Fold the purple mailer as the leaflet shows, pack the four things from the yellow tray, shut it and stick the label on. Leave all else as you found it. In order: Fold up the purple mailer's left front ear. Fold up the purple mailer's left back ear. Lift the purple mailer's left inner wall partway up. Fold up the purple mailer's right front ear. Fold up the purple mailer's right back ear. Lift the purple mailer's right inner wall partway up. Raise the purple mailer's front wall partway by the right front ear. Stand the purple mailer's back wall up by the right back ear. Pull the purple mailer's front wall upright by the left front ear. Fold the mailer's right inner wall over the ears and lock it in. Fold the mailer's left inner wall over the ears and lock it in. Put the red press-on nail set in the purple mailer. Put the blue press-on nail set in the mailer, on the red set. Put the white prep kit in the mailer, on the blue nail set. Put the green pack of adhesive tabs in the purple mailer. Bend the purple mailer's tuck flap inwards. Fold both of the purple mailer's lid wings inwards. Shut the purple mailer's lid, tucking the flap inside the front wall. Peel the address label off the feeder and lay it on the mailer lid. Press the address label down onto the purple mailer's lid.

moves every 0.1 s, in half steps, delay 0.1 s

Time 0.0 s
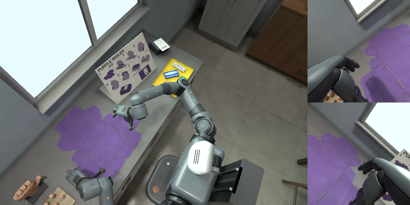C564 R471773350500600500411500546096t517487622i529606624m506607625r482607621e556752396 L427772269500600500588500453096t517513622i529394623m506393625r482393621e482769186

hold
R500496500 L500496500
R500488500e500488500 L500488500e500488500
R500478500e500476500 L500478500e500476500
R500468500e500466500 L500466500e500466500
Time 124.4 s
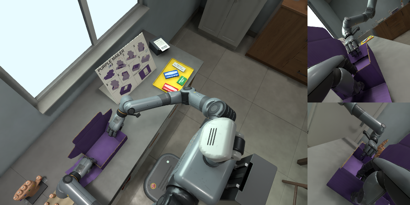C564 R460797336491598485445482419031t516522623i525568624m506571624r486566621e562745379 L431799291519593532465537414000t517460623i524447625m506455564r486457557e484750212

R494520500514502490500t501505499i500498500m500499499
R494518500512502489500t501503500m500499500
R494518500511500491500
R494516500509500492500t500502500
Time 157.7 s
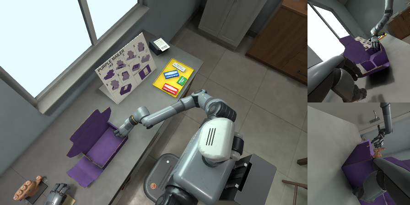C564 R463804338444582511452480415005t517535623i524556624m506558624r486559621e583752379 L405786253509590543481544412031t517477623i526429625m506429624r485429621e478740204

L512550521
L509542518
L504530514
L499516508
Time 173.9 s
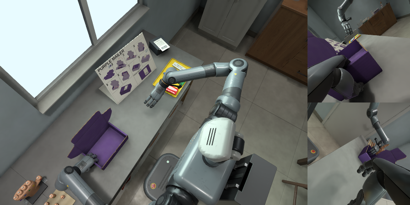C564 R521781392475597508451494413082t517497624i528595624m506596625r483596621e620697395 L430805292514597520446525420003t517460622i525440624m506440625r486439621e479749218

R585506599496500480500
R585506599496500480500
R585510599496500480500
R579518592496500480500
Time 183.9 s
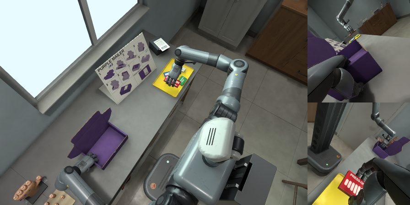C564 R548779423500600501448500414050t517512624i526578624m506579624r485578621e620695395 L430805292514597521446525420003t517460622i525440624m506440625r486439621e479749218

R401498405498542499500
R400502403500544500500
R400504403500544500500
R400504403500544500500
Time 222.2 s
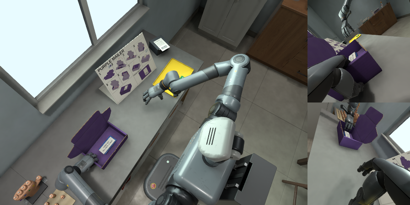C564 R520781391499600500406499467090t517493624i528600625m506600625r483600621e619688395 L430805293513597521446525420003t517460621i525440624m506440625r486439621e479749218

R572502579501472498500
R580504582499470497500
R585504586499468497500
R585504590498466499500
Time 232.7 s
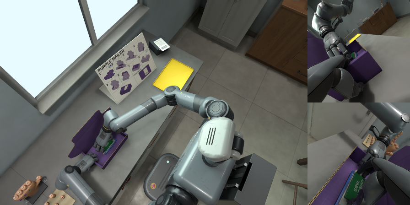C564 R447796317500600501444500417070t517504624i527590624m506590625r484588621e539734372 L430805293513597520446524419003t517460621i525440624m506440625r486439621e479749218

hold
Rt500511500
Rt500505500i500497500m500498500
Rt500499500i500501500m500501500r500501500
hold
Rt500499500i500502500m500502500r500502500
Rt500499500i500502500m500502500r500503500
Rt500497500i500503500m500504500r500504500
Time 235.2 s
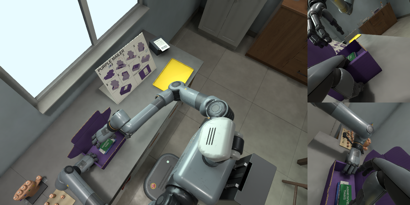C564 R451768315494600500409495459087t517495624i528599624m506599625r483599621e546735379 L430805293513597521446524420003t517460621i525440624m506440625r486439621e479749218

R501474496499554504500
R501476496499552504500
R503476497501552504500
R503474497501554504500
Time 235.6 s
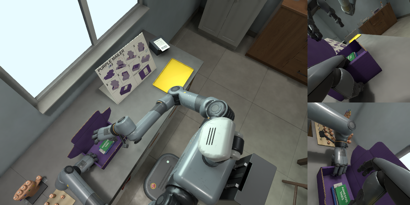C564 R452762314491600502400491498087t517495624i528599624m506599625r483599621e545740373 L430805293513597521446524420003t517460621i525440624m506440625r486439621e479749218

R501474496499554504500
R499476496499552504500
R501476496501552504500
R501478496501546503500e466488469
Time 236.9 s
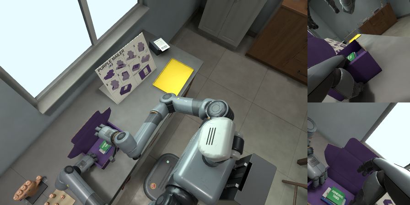C564 R452751314487599508417485553080t517498624i528594625m506596625r483596621e534737363 L430805293513597521446524420003t517460621i525440624m506440625r486439621e479749218

R472450514506500506500t500511500i499487500m500488500r501488500
R472448514506500508500t500511500i499487500m500488500r501488500
R472450514506500508500t500511500i499488500m500488500r501488500
R472450514506500508500t500510500i499488500m500488500r501488500e483468507
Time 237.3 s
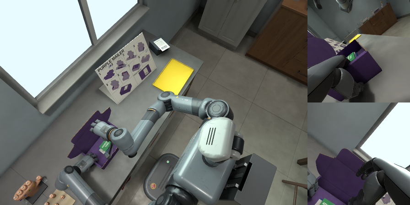C564 R447739317481597512418477553050t517512624i526577625m506580625r484580621e530731363 L430805293513597521446524420003t517460621i525440624m506440625r486439621e479749218

R472450514506500508500t500509500i500495500m500490500r501493500
R468454519506500508500t500508500i500496500m500495500r500495500
R461462523504498508500t500503500m500496500r500496500
R455478527504500508500t500504500
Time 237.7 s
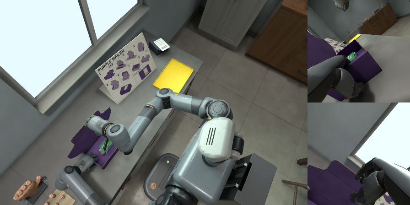C564 R440729320475595516420470551030t517523624i526569625m506570625r485571621e527725364 L430805293513597521446524420003t517460621i525440624m506440625r486439621e479749218

R452494530504500506500t500503499i500498500
R452514528502500505500t500502500i500499500
R460534524
R473550516501500503500i500501500
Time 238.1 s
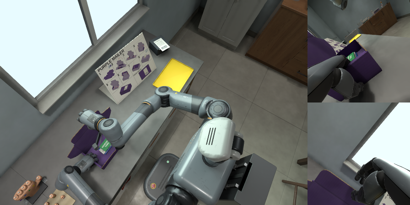C564 R431728326471594518421466551025t517526624i525567625m506568625r486568621e526724364 L430805293513597521446524420003t517460621i525440624m506440625r486439621e479749218

R487558508e511516506
R493554502e511516504
R496542501e510514501
R497528501
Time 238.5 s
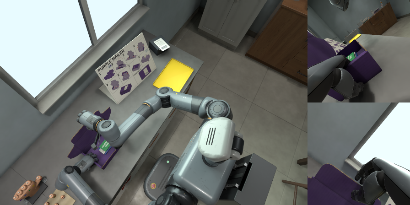C564 R429739328471594519421465550026t517525624i525568625m506568625r486568621e528727365 L430805293513597521446524420003t517460621i525440624m506440625r486439621e479749218

hold
hold
hold
hold
Rt500504500i500497500m500496500r500496500
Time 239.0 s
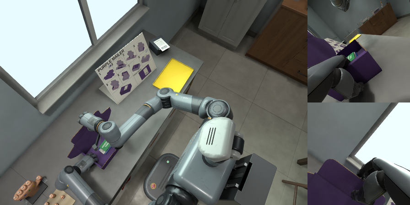C564 R429741328470594519421465551026t517525624i525568625m506568625r486568621e529728365 L430805293513597521446524420003t517460621i525440624m506440625r486439621e479749218

Rt500506500i500495500m500495500r500495500
Rt500506500m500495500r500495500
Rt500506500i500495500m500495500r500495500
Rt500505500i500495500m500495500r500495500
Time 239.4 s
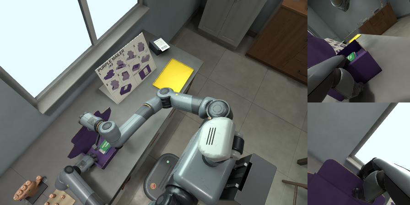C564 R429741328471594519421465551014t517532624i525563625m506562625r486562621e529727365 L430805293513597521446524420003t517460621i525440624m506440625r486439621e479749218

Rt500505500i500495500m500495500r500495500
Rt500505500i500495500m500495500r500494500
Rt500505500i500495500m500495500r500494500
Rt500506500i500495500m500494500r501494500
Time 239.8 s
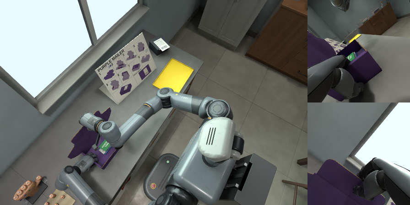C564 R429741328470594519421465551003t517537624i524557625m506556625r487556622e529727365 L430805293513597521446524420003t517460621i525440624m506440625r486439621e479749218

Rt500501500i499495500r500499499
Rt501507498i500498499m500498499r500497499
Rt502515494i500495497m500497497r500496498
Rt503523491i499491496m500496497
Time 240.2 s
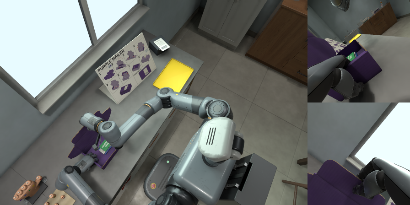C564 R429741328471594519421465550000t517538624i524555624m506554625r487555622e529727365 L430805293513597521446524420003t517460621i525440624m506440625r486439621e479749218

Rt503523491i499490496m500494497
R496502501r500495498
Rm500493497
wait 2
R501504498508500513500
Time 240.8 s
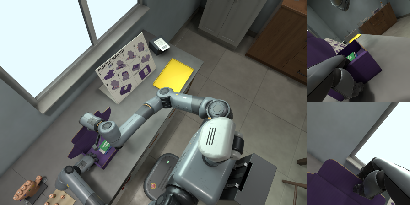C564 R429741328471594519421465550000t517539624i524554624m506554625r487555622e529727365 L430805293513597521446524420003t517460621i525440624m506440625r486439621e479749218

R508506496518500527500
R513508494525502538500
R514508490529502546500e515512511
R515510488531500546500e511508510
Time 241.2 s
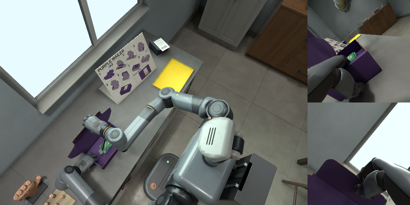C564 R431742326448578534434438542000t516539624i524555624m506554625r487556622e532731367 L430805293513597520446524420003t517460621i525440624m506440625r486439621e479749218

R519512487528500543500e509510503
R524514485523500537500e507512498
R525518483521502532500e504512493
R527524482521502530500
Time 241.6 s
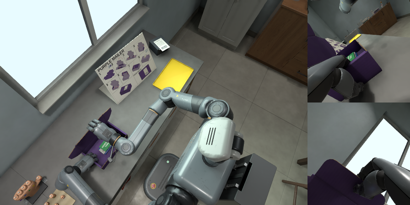C564 R436743323429554545455416529000t516539624i524555625m506555625r487556622e534733367 L430805293513597520446524419003t517460621i525440624m506440625r486439621e479749218

R528532480519502530500
R528542480518500527500
R524552481518500527500
R511556487517500525500t504519492i499489495m500492495r501493497
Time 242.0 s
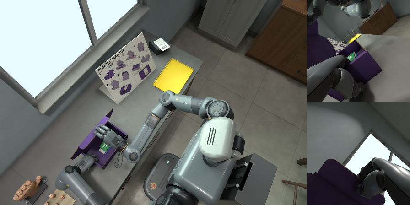C564 R444749319419530551475404516000t516541623i524555625m506555625r487556622e535737364 L430805293513597520446524419003t517460622i525440624m506440625r486439621e479748218

R498554493513500519500
R492550499510500514500
R489544502507500511500i499490496m500493497r500496499e508526471 L501524496
R489532502e509522480
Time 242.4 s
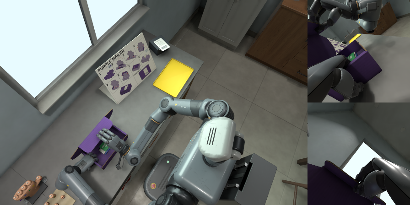C564 R444757319416513553489401507000t516540623i524555624m506556624r487554621e536742358 L430805293513597520446524419003t517460621i525440624m506440625r486439621e479748218

R489522501499500497500
hold
hold
L501524496501500496500
R490514499t502513495i499491497m500493497r500496499 L501522496t502488496i499509497m500505498r500503499
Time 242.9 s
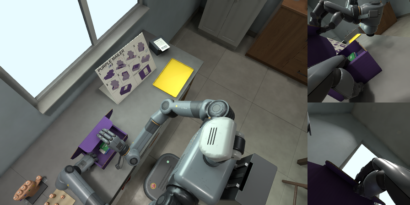C564 R444758319416511553491401506000t517540623i524556624m506557625r487555622e536743357 L430805293513597520446524419003t517460621i525440624m506440625r486439621e479748218

R492512499t501504499i500497499m500498499r500499500 L499518496t500496499i500503499m500502499r500501500
R492510497t500499500i500501500m500501500r500501500 L499512496t500501500i500499500m500499500r500499500
Rt500499500i500501500m500501500r500501500 Lt500501500i500499500m500499500r500498500
R494506498t500498500i500501500m500501500r500501499 L499510496t500502500i500498500m500498500r500498500
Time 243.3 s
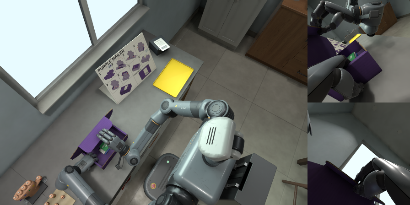C564 R444758318416512553490401507004t517539624i525559625m506559625r487558622e536743357 L430805293513597520446524419006t517461621i525438625m506438625r486438621e479749218

R498504499t500498499i500501499m500501499r500501499 Lt500503500i500498500m500498500r500497500
R508502496498502495500t500493500i500505499m500505499r500503498 L502496494t500509501i501494500m500493500r499494500
R544494488493500489500t500487500i501511499m500510499r499512500e532520519 L507452492t500519502i501488500m500488500r499490500
R576488488488498479500t500483501i502518499m500515499r498518499e563536538 L511406487500498500500t500520502i501485500m500488500r499490500
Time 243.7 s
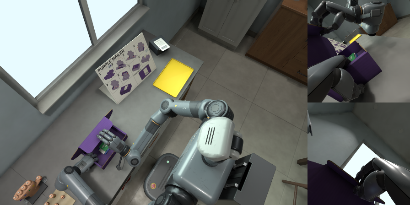C564 R448758316416517552486401509016t517533623i525565624m506565625r486563621e539744359 L430801292514597520447525419021t517469622i525432625m506432625r486432621e480748215

R581484523479498463500t500485500i502519498m500516498r499515499e582526564 L513386481496488501500t500513501i501491500r499492500
R567486563471496450500i501513499m500515498r499511498 L506392477489474501500i500498500
R554490584466496444500i500501501r500502500 L493418472483458501500
R547492586466496446500i499495502m500499501r500499501e584472581 L481444468479444499500
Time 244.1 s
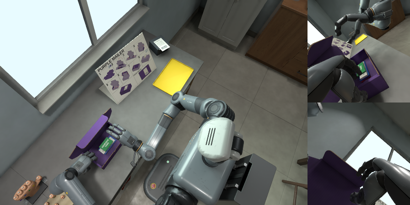C564 R463756327427554543453416526048t517518623i527582623m506583623r485579620e557746376 L431779286510598515463518409042t517482623i526424625m506424625r485424621e482744203

R544494582462494449500i499494501m500493502e581462574 L474460464478438501500
R541496579457496454500e582458564 L473466461478436501500
R535500577449502464500i500498500r500499500e580460550 L474468466481434500500
R527502577441506474500m500498500 L472470471484434497500
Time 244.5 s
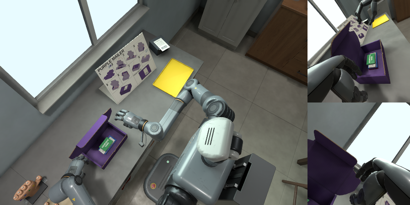C564 R473757344451585517428449547042t517518623i526576625m506577625r485577621e575737390 L425770278505600503509503400042t517482623i526424625m506424625r485424621e487739193

R514508577438510483500 L467474480495434490500
R495510576437512491500 L461476489507436485500
R460508573444512502500e532480511 L462478500520438486500
R433506566453510509500e499494504 L462482506529442484500
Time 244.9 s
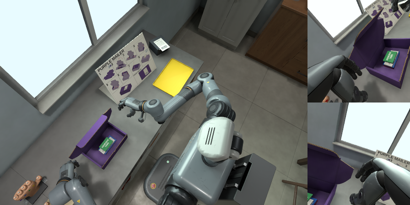C564 R471758359457588480429481568042t517518623i526576625m506576625r485576621e589731395 L418764276512599511555503416042t517482623i526424625m506424625r485424621e489741192

R432504551467508510500 L463486511534444482500
R447504533480506508500 L463490515538446481500
R472504514492504506500 L465488516539446484500
L468488514537450485500
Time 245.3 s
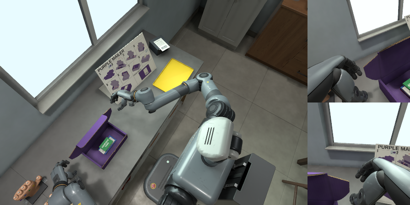C564 R459759366452581467433490574042t517518623i526576625m506576625r485576621e585732394 L409761280514589543585512448042t517482623i526424625m506424625r485424621e494749197

L477490513530460487500
L484496509520472490500
L490498505510486495500
hold
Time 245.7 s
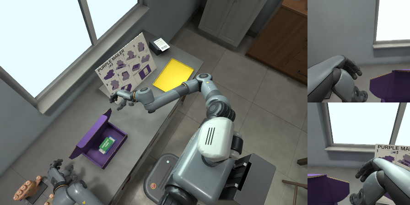C564 R459759366451581467433490574042t517518623i526576625m506576625r485576621e585733394 L405759283510579560595511470042t517482623i526424625m506424625r485424621e497754202

hold
L502500501499500502500
hold
hold
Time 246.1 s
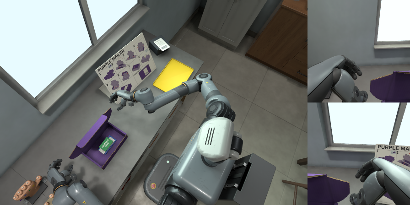C564 R460759366451581467433490574042t517518623i526576625m506576625r485576621e585733394 L405759283509580560595512470042t517482623i526424625m506424625r485424621e497754202

L500500500
hold
R501498498 L503500499
R503496499 L503498499
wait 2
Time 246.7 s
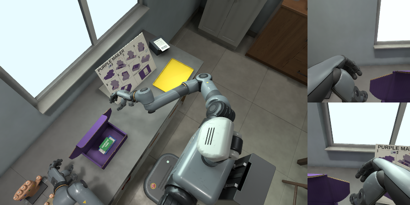C564 R460758366451581467433490574042t517518623i526576625m506576625r485576621e585733394 L406759283509580560595512470042t517482623i526424625m506424625r485424621e498754201

R498502499499500502500i500499500r500499500 L501502503t500499500i500501500m500501500r500501500
R490510499497498508500t500504500i500495500m500495500r500495500 L501508515507500498500t500498500i500502500m500503500r500505500
R480516497494496513500 L501512528513500498500t500494500i500503500m500502500
R474520489491498514500t500504500 L503516535513500498500t500498500m500503500r500502500
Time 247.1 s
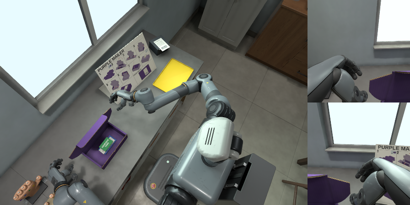C564 R458760366449579466433488573038t517519623i526573625m506574625r485574621e585735393 L406760285510577563595512470039t517481623i526425625m506425625r485426621e498756203

R474520483491498514500m500499500 L507516534511500498500t500498500i500502500r500502500
R479518476494498511500t501508499i500495499m500498499 L514516532510500497500t501492499i500506499m500504499
R482514473496498507500t501500500i500499500m500499500 L517514531509502499500t500499500i500501500m500501500
R485510476496500505500t500505499i500497499m500498499 L515510524507502498500t500493499i500505499m500503499
